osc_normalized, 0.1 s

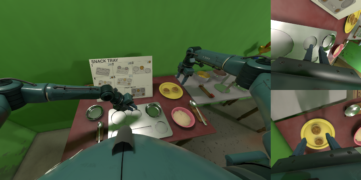R 597 -392 115, 1 1 -100, -100 -4 -1, 66. L 413 -26 71, 6 -58 -81, 6 -81 59, 21. Base. Camera 109 -8 549, 69 -7 -72, -10 -100 0

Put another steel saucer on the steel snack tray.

[0.000, 0.000, 0.000, 0.000, 0.000, 0.000, -0.19, 0.009, 0.150, 0.017, 0.000, 0.000, 0.000, 0.62, 0.000, 0.000, 0.000]
